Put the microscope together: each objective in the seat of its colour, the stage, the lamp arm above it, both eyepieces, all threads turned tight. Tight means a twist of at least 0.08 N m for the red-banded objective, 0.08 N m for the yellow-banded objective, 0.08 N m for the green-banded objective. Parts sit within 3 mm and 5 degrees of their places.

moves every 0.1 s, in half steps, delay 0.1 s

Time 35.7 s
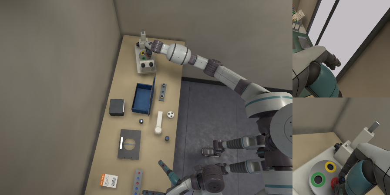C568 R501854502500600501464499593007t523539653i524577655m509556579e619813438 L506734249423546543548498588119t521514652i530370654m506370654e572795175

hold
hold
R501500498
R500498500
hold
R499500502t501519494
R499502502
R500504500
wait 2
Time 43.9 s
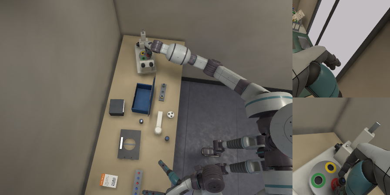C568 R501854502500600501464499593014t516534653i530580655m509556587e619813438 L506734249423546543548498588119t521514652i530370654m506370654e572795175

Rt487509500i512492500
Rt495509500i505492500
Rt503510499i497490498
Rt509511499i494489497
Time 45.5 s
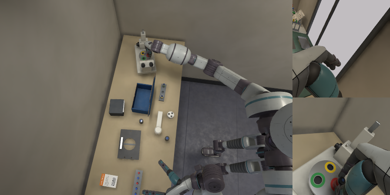C568 R501854502500600501464499593011t520536653i524577655m509556587e619813438 L506734249423546543548499588119t521514652i530370654m506370654e572795175

Rt498498500i503504500
Rt491500500i508500500
Rt486505500i513495500
Rt486509500i514492500
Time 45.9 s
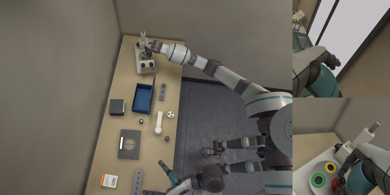C568 R501854502500600501464499593012t512535653i532579655m509556587e619813438 L506734249423546543548498588119t521514652i530370654m506370654e572795175

Rt492509500i508492500
Rt500509500i500491499
Rt507510499i495490497
Rt509510499i494490497
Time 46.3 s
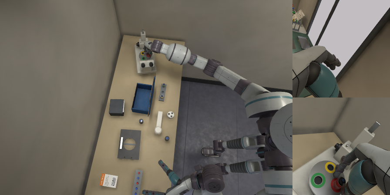C568 R501854502500600501464499593000t505544653i538568654m509556587e619813438 L506734249423546543548498588119t521514652i530370654m506370654e572795175

Rt510506500i496494499
Ri496495498
Rt510506499i495495497
Rt511506498i494495497
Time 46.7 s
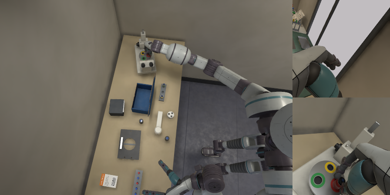C568 R501854502500600501464499593000t508543654i535570655m509556587e619813438 L506734249423546543548498588119t521514652i530370654m506370654e572795175

Rt512506498i494495497
Rt513507497i494494497
Rt513509497i495493497
Rt511510497i495492497
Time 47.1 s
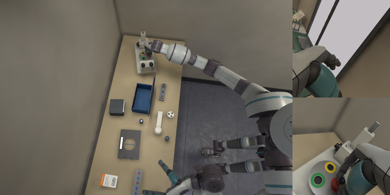C568 R501854502500600501464499593007t516538653i528575655m509556587e619813438 L506734249423546543548499588119t521514652i530370654m506370654e572795175

Rt509511497
Rt503499499i498503500
Rt501497499i500506500
Rt500497500i501505500
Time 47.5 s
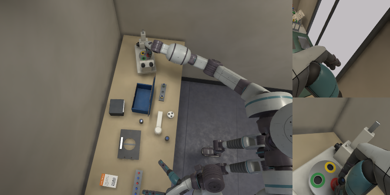C568 R501854502500600501464499593011t520535653i524578654m509556587e619813438 L506734249423546543548499588119t521514652i530370654m506370654e572795175

Rt494499500i506502500
Rt488503500i512497500
Rt485508500i514493500
Rt489510500i510491500
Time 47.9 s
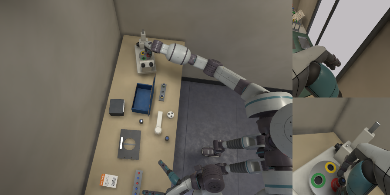C568 R501854502500600501464499593009t509537653i536577655m509556587e619813438 L506734249423546543548498588119t521514652i530370654m506370654e572795175

Rt497509500i503492500
Rt505510499i497491498
Rt509510499i494490497
Rt510507500i495493498
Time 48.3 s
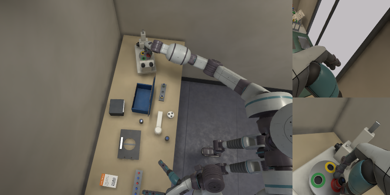C568 R501854502500600501464499593000t506545653i538569654m509556587e619813438 L506734249423546543548498588119t521514652i530370654m506370654e572795175

Rt509506500i496494498
Rt510506499i496495498
Rt511506498i495495497
Rt512506498i494495497
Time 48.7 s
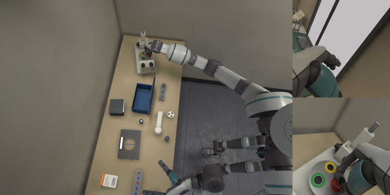C568 R501854502500600501464499593001t508542653i535571655m509556587e619813438 L506734249423546543548498588119t521514652i530370654m506370654e572795175

Rt513507498i494494497
Rt513509497i494493497
Rt512510497i495492497
Rt510511497
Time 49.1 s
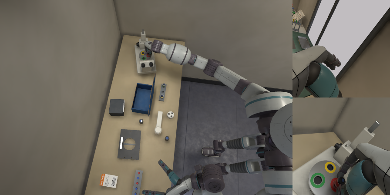C568 R501854502500600501464499593008t517537653i526575655m509556587e619813438 L506734249423546543548499588119t521514652i530370654m506370654e572795175

Rt504500500i497502500
Rt502498499i499505500
Rt501497499i500505500
Rt497498500i504503500
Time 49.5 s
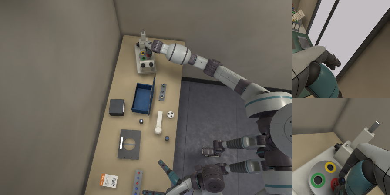C568 R501854502500600501464499593012t520535653i524579655m509556587e619813438 L506734249423546543548498588119t521514652i530370654m506370654e572795175

Rt490501500i509499500
Rt485506500i513495500
Rt486509500i513492500
Rt494509500i507492500
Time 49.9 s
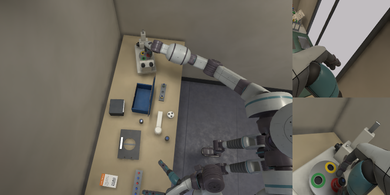C568 R501854502500600501464499593007t506539653i538576655m509556587e619813438 L506734249423546543548498588119t521514652i530370654m506370654e572795175

Rt502510500i499491499
Rt508511499i494489497
Rt509510499i494490497
Rt510506499i496494498
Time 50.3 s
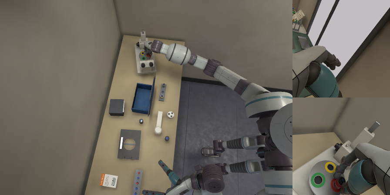C568 R501854502500600501464499593000t506545653i537568654m509556587e619813438 L506734249423546543548498588119t521514652i530370654m506370654e572795175

Rt510505499i496495498
Rt511505499i495495498
Rt511506498i494495497
Rt512507498i494495497
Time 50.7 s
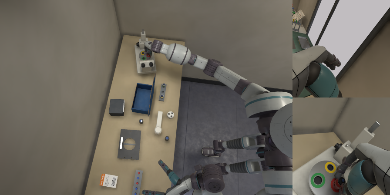C568 R501854502500600501464499593002t509541653i533571655m509556587e619813438 L506734249423546543548499588119t521514652i530370654m506370654e572795175

Rt513508498i494494497
Rt513510497i495493497
Rt511511497i496492497
hold
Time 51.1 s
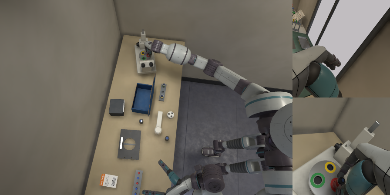C568 R501854502500600501464499593008t518537654i525575655m509556587e619813438 L506734249423546543548499588119t521514652i530370654m506370654e572795175

Rt502499499i498503500
Rt501496499i499506500
Rt499497500i502505500
R500500500t493500500i507501500
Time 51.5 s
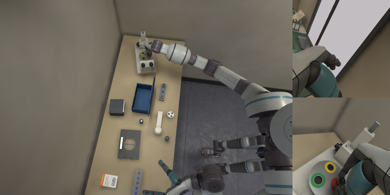C568 R501854502500600501464499593014t520534653i524580655m509556587e619813438 L506734249423546543548498588119t521514652i530370654m506370654e572795175

Rt487504500i513496500
Rt485508500i514492500
Rt490509500i509492500
Rt499509500i502492499
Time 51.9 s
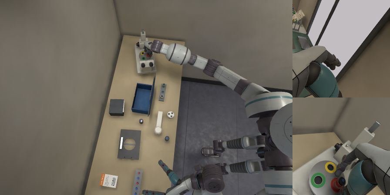C568 R501854502500600501464499593004t504540653i540573655m509556587e619813438 L506734249423546543548498588119t521514652i530370654m506370654e572795175

Rt507510499i496490498
Rt509510499i494489497
Rt509506500i495494499
Rt509506500
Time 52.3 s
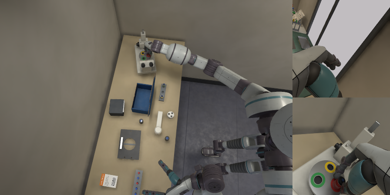C568 R501854502500600501464499593000t506544653i537568655m509556587e619813438 L506734249423546543548498588119t521514652i530370654m506370654e572795175

Rt510506499i495495497
Rt511506498i495495497
Rt512506498i494495497
Rt513507498i494494497
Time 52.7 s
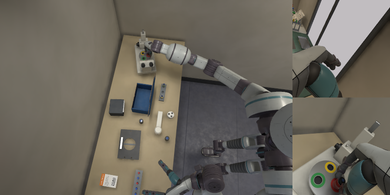C568 R501854502500600501464499593003t510540653i533572655m509556587e619813438 L506734249423547543548498588119t521514652i530370654m506370654e572795175

Rt513509497i494493497
Rt511510497i495492497
Rt509511497
Rt504500500i498502500
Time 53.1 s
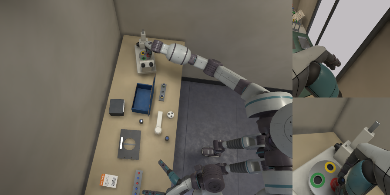C568 R501854502500600501464499593008t519537654i525575655m509556587e619813438 L506734249423546543548499588119t521514652i530370654m506370654e572795175

Rt502497499i499505500
Rt501497499i500505500
Rt496498500i505503500
Rt489502500i511499500
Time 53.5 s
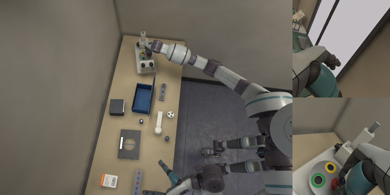C568 R501854502500600501464499593014t520534653i525580655m509556587e619813438 L506734249423546543548498588119t521514652i530370654m506370654e572795175

Rt485507500i514494500
Rt487509500i512492500
Rt495509500i505491499
Rt504510499i498490498
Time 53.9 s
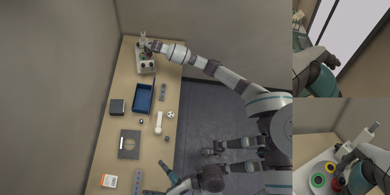C568 R501854502500600501464499593002t504542653i541572655m509556587e619813438 L506734249423546543548498588119t521514652i530370654m506370654e572795175

Rt509511499i494489497
Rt510507500i494493498
hold
Rt510506499i496495498
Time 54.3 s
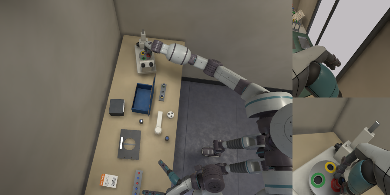C568 R501854502500600501464499593000t507544654i536569655m509556587e619813438 L506734249423546543548498588119t521514652i530370654m506370654e572795175

Rt510506499i495495498
Rt512506498i495495497
Rt513507498i494494497
Rt513508497i494494497
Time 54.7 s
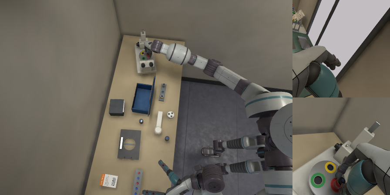C568 R501854502500600501464499593005t512540654i532573655m509556587e619813438 L506734249423546543548498588119t521514652i530370654m506370654e572795175

Rt512510497i494493497
Rt510511497i496492497
Rt504500499i497501500
Rt503498499i499504500
